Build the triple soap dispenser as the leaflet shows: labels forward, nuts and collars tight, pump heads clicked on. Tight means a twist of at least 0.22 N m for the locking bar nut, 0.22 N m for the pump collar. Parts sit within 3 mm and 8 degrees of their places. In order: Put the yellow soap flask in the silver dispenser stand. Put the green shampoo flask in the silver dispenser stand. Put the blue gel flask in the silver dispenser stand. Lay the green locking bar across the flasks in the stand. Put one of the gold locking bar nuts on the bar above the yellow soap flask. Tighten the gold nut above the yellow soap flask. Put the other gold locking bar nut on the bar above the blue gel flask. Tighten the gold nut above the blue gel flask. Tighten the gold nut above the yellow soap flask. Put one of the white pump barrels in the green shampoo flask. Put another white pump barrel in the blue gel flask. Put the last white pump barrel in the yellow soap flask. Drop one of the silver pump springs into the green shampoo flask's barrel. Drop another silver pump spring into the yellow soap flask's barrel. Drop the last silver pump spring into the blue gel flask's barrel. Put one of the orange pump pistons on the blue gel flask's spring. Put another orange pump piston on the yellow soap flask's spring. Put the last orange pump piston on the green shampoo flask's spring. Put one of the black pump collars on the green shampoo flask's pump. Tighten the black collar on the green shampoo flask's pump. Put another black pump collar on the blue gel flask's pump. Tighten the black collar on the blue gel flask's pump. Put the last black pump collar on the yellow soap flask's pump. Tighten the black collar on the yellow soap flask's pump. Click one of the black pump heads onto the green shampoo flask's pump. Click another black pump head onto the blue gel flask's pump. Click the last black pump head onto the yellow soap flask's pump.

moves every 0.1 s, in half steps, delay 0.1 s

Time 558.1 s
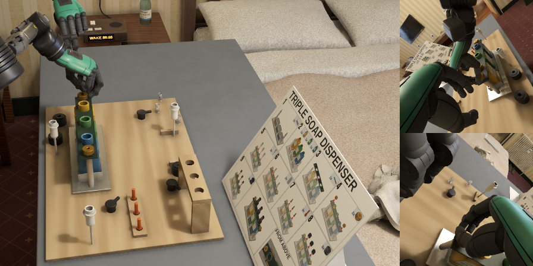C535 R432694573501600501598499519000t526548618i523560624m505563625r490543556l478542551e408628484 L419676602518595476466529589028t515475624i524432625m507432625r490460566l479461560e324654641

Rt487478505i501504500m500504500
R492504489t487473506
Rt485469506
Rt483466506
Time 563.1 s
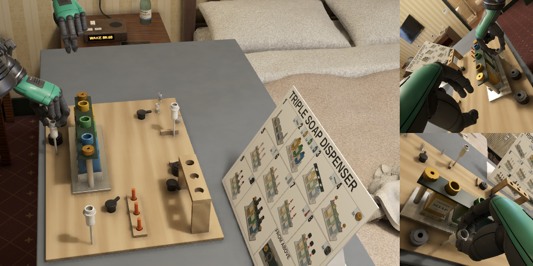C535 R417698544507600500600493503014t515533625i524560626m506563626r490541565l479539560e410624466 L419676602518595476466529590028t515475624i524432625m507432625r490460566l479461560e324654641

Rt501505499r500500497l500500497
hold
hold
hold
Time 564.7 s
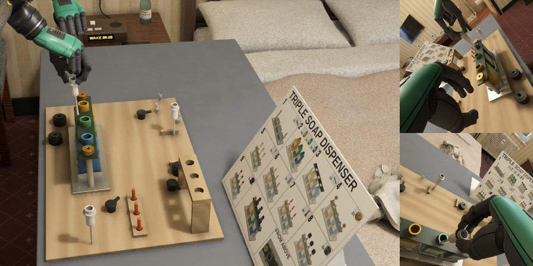C535 R433665542507600500600493503013t516533625i524560625m506562626r490541561l478540555e405617456 L419676602518595476466529590028t515475624i524432625m507432625r490460566l479461560e324654641

R520504497
R510512498
hold
hold
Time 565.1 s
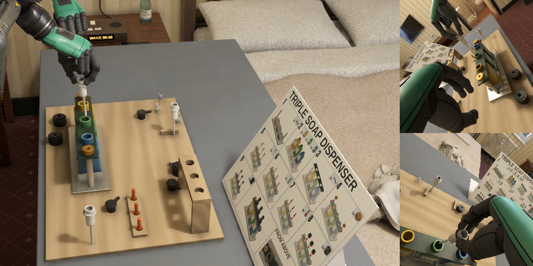C535 R437666541507600500600493503013t516533625i524560625m506562626r490541561l478540555e406618455 L419676602518595476466529590028t515475624i524432625m507432625r490460566l479461560e324654641

R497500501
hold
hold
R500500500500498500500
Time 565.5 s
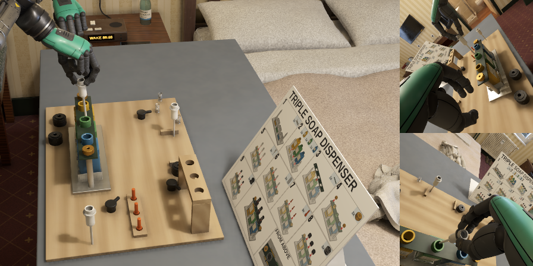C535 R437666542507600500600493503013t516533625i524560625m506562626r490541561l478540555e406618455 L419676602518595476466529590028t515475624i524432625m507432625r490460566l479461560e324654641

R500506500497498501500t499506498
R502516501495500504500
R502536501495500506500e505506512
R502558501495500504500e509512509
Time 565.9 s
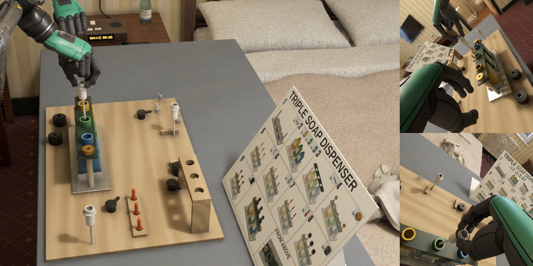C535 R437669542505600498600495504013t515534624i524560625m506563626r490541561l478540555e407619456 L419676602518595476466529590028t515475624i524432625m507432625r490460566l479461560e324654641

R503564499498500504500e512518506
R501556498
R500534500t501505499
R498516499
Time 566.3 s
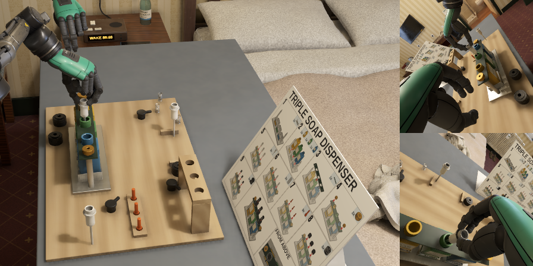C535 R438681542503600497600497504013t514534624i524560625m506563626r490541561l478540555e409622457 L419676602518595476466529590028t515475624i524432625m507432625r490460566l479461560e324654641

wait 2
R500498500
R500500500
R500506500
R500510500
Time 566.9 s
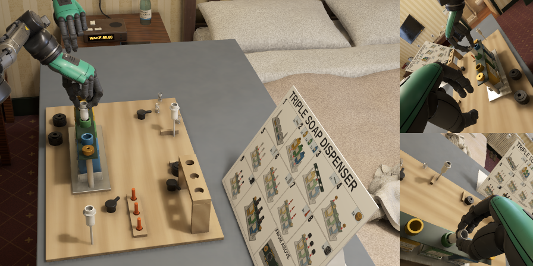C535 R438682542503600497600497504013t515533625i524560625m506563626r490541561l478540555e410623457 L419676602518595476466529590028t515475624i524432625m507432625r490460566l479461560e324654641

R500512500
R500512500
R500512500
R500510500
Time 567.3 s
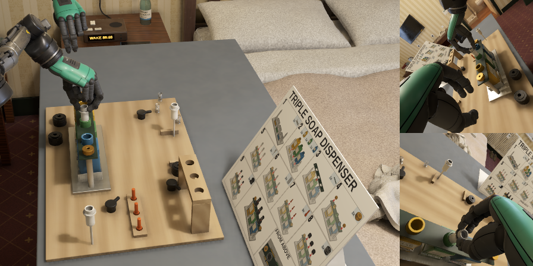C535 R438685542503600497600497504013t515533625i524560625m506563626r490541561l478540555e410624457 L419676602518595476466529590028t515475624i524432625m507432625r490460566l479461560e324654641

R500510500
R500512500
R500512500
R500512500
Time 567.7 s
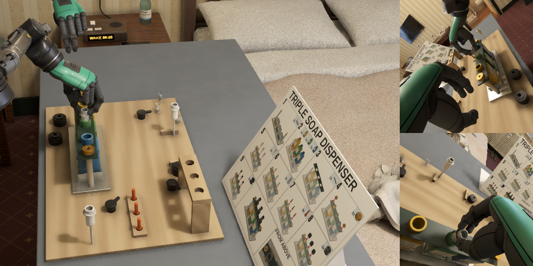C535 R438687542503600497600497504013t515533625i524560625m506563626r490541561l478540555e411625458 L419676602518595476466529590028t515475624i524432625m507432625r490460566l479461560e324654641

R498510499
R498510499
R500510500
R500510500
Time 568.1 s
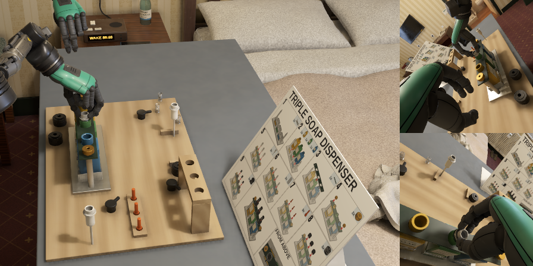C535 R438690542503600497600497504013t515533625i524560625m506563626r490541561l478540555e411626458 L419676602518595476466529590028t515475624i524432625m507432625r490460566l479461560e324654641

hold
hold
R500500500
hold
hold
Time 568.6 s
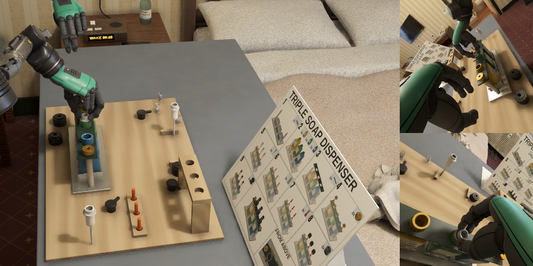C535 R438691542503600497600497504013t515533625i524560625m506562625r490541561l478540555e412626458 L419676602518595476466529590028t515475624i524432625m507432625r490460566l479461560e324654641

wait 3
Rt501503499m500498499
Rt500501500i500499500m500499500
Rt500499500i500501500m500501500
Rt500498500i500502500m500502500
Rt500498500i500503500m500503500
Rt500497500i500503500m500504500
Rt500495500i500504500
Rt500497500m500501500
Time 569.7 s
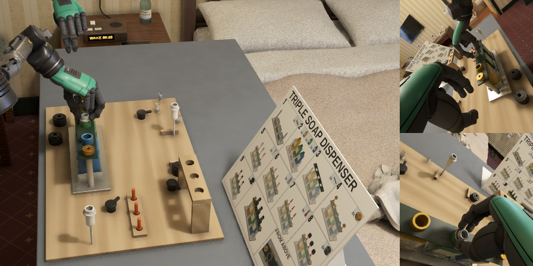C535 R438691542503600497600497504019t515530625i524563625m506566625r490541561l478540555e412627458 L419676602518595476466529590028t515475624i524432625m507432625r490460566l479461560e324654641

Rt500498500r500500502l500500501
Rm500499500l500500502
hold
Rr500500502l500500502
hold
Rr500500502
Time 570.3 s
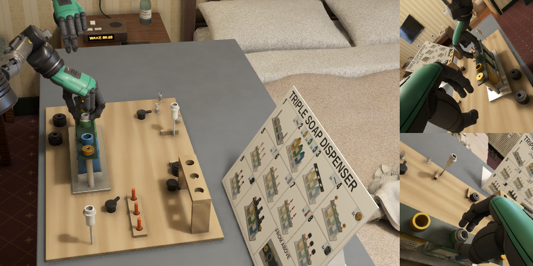C535 R438691542503600497600497504024t515527625i524566625m506566625r490541564l478540558e412627458 L419676602518595476466529590028t515475624i524432625m507432625r490460566l479461560e324654641

hold
R499496497t500496500i500504500m500504500r500499501l501499501
R501488494500498500500r500499501
R503484481501494498500
R505482464501488498500l500499501
R511484440501480498500
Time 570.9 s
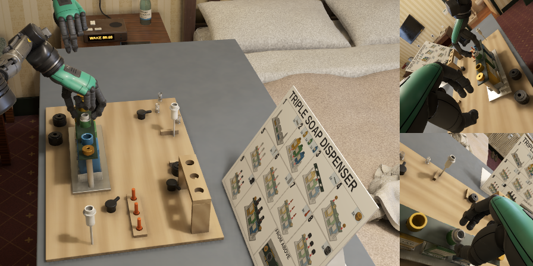C535 R438689540503600497600497506031t514524625i524569625m506570625r490540566l479539559e411626456 L419676602518595476466529590028t515475624i524432625m507432625r490460566l479461560e324654641

R513488417500474500500
R515494400500468500500e470524370
R517498392501464498500e456536363
R518502390501464498500e444550363
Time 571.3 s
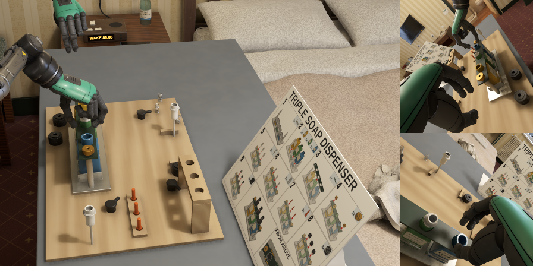C535 R441687524505600498597496524031t514523625i524570625m506570625r490540566l478539560e408629434 L419676602518595476466529589028t515475624i524432625m507432625r490460566l479461560e324654641

R519504388503464499500e432558375
R518506390502464501500
R519508388503464499500
R519510388501464498500
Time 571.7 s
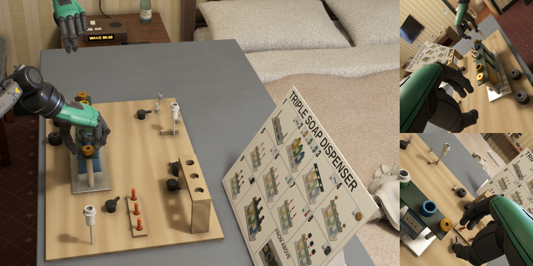C535 R445687501506600501587494549031t514523625i524570625m506570625r490540566l478539560e394641407 L419676602518595476466529590028t515475624i524432625m507432625r490460566l479461560e324654641

R521508389500464500500
R520508396500466500500
R518508408502468501500
R512506428500474500500
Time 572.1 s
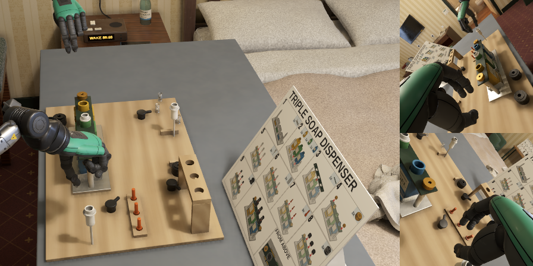C535 R449690478506600504572493569031t514523625i524570625m506570625r490540566l478539560e378655393 L419676602518595476466529590028t515475624i524432625m507432625r490460566l479461560e324654641

R508504450500482500500
R506502471500490500500
R503500486
hold
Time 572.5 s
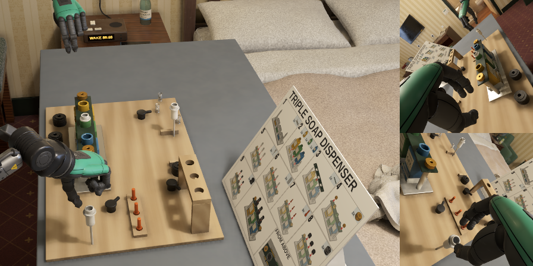C535 R451691467505600506561492579031t514523625i524570625m506570625r490540566l478539560e372658391 L419676602518595476466529590028t515475624i524432625m507432625r490460566l479461560e324654641

hold
hold
R499508502t501502500i500499500m500499500
R499518502
R499528502m500499500
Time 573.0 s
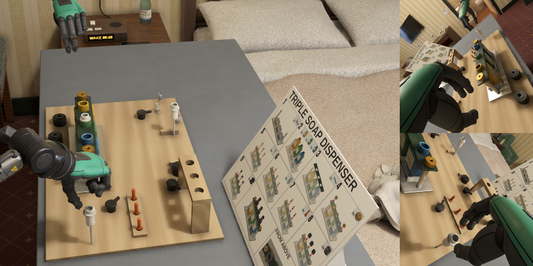C535 R451691466505600505561493579031t515524625i524569625m506570625r490540566l478539560e372658390 L419676602518595476466529590028t515475624i524432625m507432625r490460566l479461560e324654641

R499532502
R500528500
R500518500
R498508499
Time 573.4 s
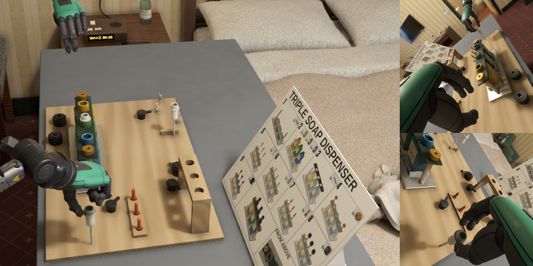C535 R451697466505600505561493579029t515525625i524569625m506569625r490540566l478539560e371659390 L419676602518595476466529590028t515475624i524432625m507432625r490460566l479461560e324654641

hold
hold
Rt500504500i500497500m500497500
Rt500506500i500495500m500495500
Rt500506500i500495500m500495500
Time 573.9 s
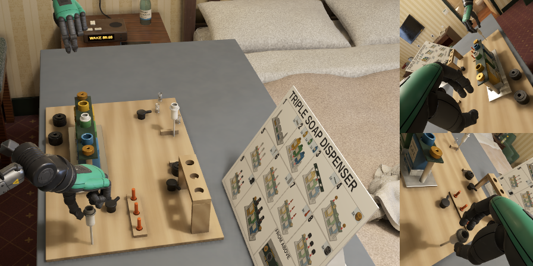C535 R450698466505600505561493579027t515526625i524568625m506568625r490540566l478539560e371660390 L419676602518595476466529590028t515475624i524432625m507432625r490460566l479461560e324654641

Rt500505500i500495500m500495500
Rt500505500i500495500m500495500
Rt499501500i500494500m500499500
Ri500494500m500500499
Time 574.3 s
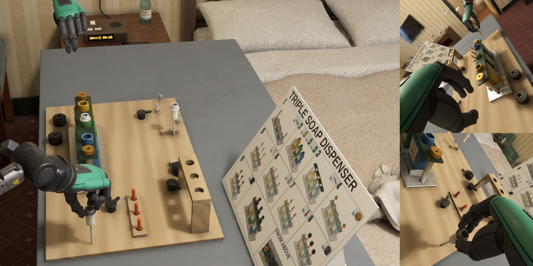C535 R450698466505600505561493579015t516532625i524561626m506563626r490540566l478539560e371660390 L419676602518595476466529590028t515475624i524432625m507432625r490460566l479461560e324654641

Ri500494500
Rt501507498i499499499m500497499
Rt501509498i499500499m500496500r500500498l501501498
Ri499499499m500496499r500500497
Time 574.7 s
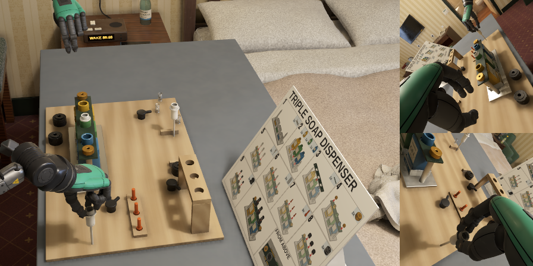C535 R450698466505600505561493579012t515532625i524556626m506563625r490540566l478539560e371660390 L419676602518595476466529590028t515475624i524432625m507432625r490460566l479461560e324654641

Rt500505499l501500497
Rr500500497l500500498
Rm500495498r500501498l500500498
hold
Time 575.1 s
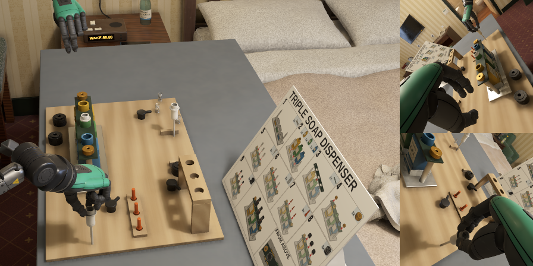C535 R450698466505600505561493579011t515534625i523557625m506563626r490540562l479539557e371660390 L419676602518595476466529590028t515475624i524432625m507432625r490460566l479461560e324654641

hold
R501490503
R500480504
R498464517
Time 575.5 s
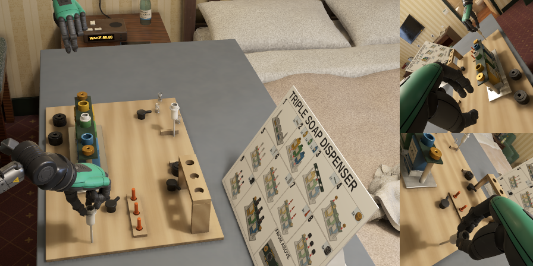C535 R451697467505600505561493579011t515534625i523557625m506563626r490541561l479539556e371660390 L419676602518595476466529590028t515475624i524432625m507432625r490460566l479461560e324654641

R494454533
R490444551
R488438566e539462520 Le500502500
R486436580e546452528
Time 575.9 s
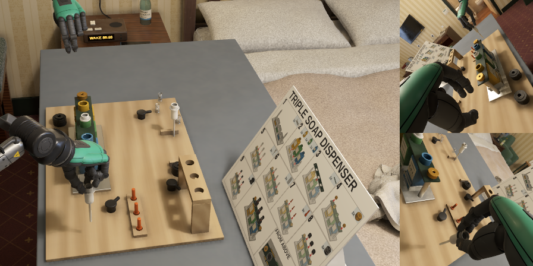C535 R449687475505600505561493579011t515534625i523557625m506563626r490541561l479539556e375656392 L419676602518595476466529590028t515475624i524432625m507432625r490460566l479461560e324654641

R485438587e550448535
R484442588e548448538
R484442588
R483444590
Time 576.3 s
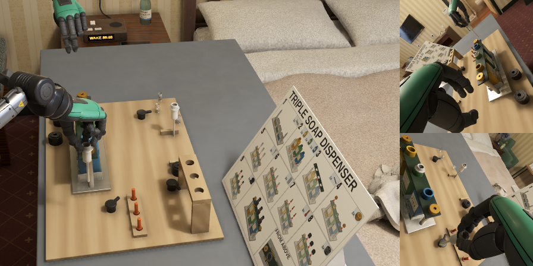C535 R446674493505600505561493579011t515534625i523557625m506563626r490541561l479539556e386646399 L419676602518595476466529590028t515475624i524432625m507432625r490460566l479461560e324654641

R485450591
R485462591e539448560
R484478588e532452559
R487492574i500500499m500494498r500500499l500501499
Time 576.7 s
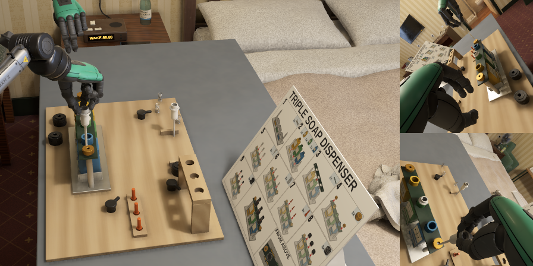C535 R443665512505600505561493579011t515534625i523557625m506563626r490541561l479539556e395634411 L419676602518595476466529590028t515475624i524432625m507432625r490460566l479461560e324654641

R489502557
R493510535
R497512519
hold
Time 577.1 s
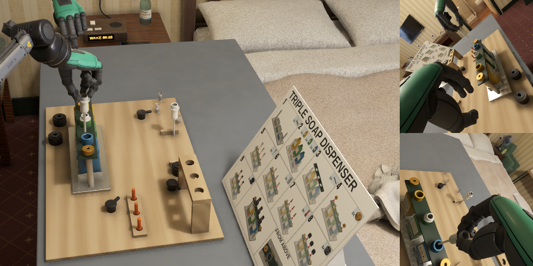C535 R441666523505600505561493579011t515534625i523557625m507563626r490541560l479540555e400629420 L419676602518595476466529590028t515475624i524432625m507432625r490460566l479461560e324654641

hold
hold
R497512501494500495500
R496528503489500490500
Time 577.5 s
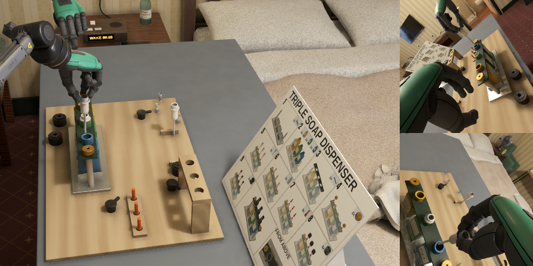C535 R441666523505600505561493579011t515534625i523557625m507563626r490541560l479540555e400629420 L419676602518595476466529590028t515475624i524432625m507432625r490460566l479461560e324654641

R496548503491500491500
R497562501496500495500e505506503
R500560500
R500546500
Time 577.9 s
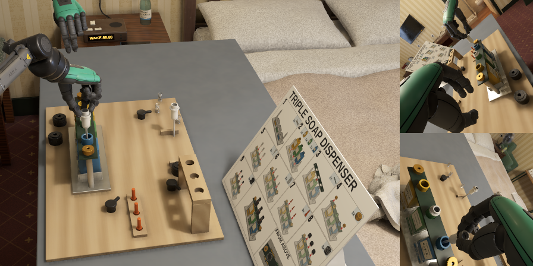C535 R441677524510599499561494579011t515534625i523557625m507563626r490541560l479540555e401630422 L419676602518595476466529590028t515475624i524432625m507432625r490460566l479461560e324654641

R498526499498500499500
hold
hold
R500500500
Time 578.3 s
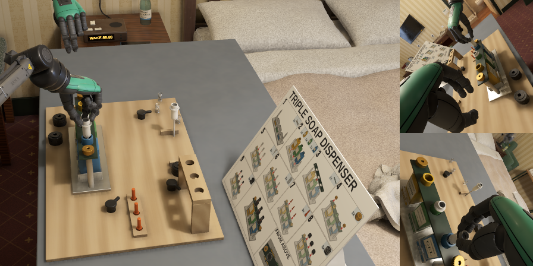C535 R441682524511599499561495579011t515534625i523557625m507563626r490541560l479540555e402631422 L419676602518595476466529590028t515475624i524432625m507432625r490460566l479461560e324654641

R500504500
R500508500
R500510500
R500512500
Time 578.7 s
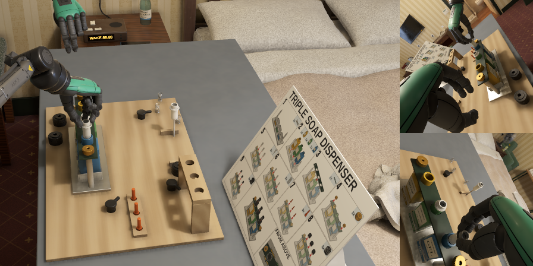C535 R441683524511599499561495579011t515534625i523557625m507563626r490541560l479540555e402631422 L419676602518595476466529590028t515475624i524432625m507432625r490460566l479461560e324654641

R500512500
R500510500
R498510499
R498510499
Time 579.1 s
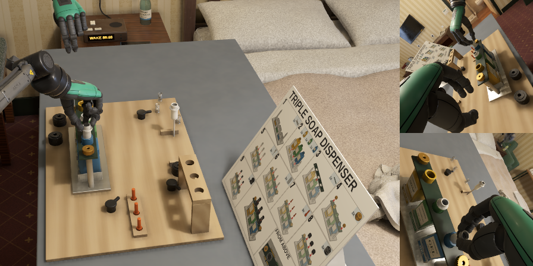C535 R441686524511599499561495579011t515534625i523557625m507563626r490541560l479540555e403632422 L419676602518595476466529590028t515475624i524432625m507432625r490460566l479461560e324654641

R500512500
R500512500
R500510500
R500510500
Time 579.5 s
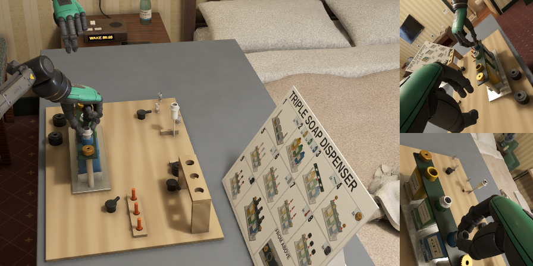C535 R441688524511599499561495579011t515534625i523557625m507563626r490541560l479540555e403633422 L419676602518595476466529590028t515475624i524432625m507432625r490460566l479461560e324654641

R500510500
R500512500
R500508500
R498504499
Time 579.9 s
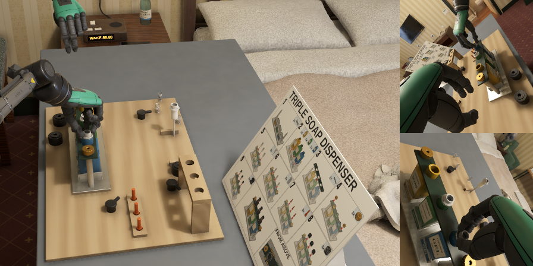C535 R441691524511599499561495579011t515534625i523557625m507563626r490541560l479540555e404634422 L419676602518595476466529590028t515475624i524432625m507432625r490460566l479461560e324654641

hold
R500500500
hold
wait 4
Rm499495498
